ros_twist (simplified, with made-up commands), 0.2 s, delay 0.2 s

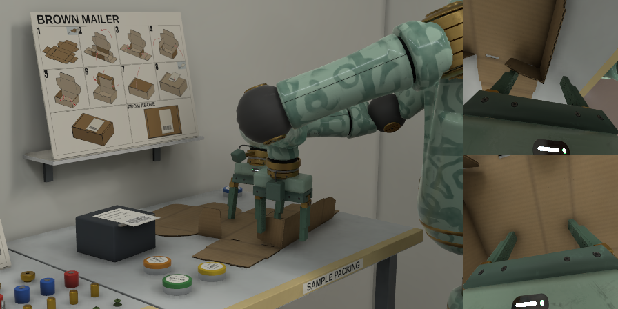R 543 -63 817, 0 26 -97, 100 0 0, 104. L 409 82 842, 3 -7 -100, -100 2 -3, 84. Base. Camera -176 1432 1280, 45 -87 -19, -89 -46 1

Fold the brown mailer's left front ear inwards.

right_twist: {linear: {x: 0.000, y: 0.000, z: 0.000}, angular: {x: 0.00, y: 0.00, z: 0.00}}
right_gripper: {position: 0.105}
left_twist: {linear: {x: 0.014, y: -0.080, z: 0.000}, angular: {x: -0.17, y: 0.02, z: -0.02}}
left_gripper: {position: 0.031}
cmd_vel: {linear: {x: 0.000, y: 0.000}, angular: {z: 0.00}}
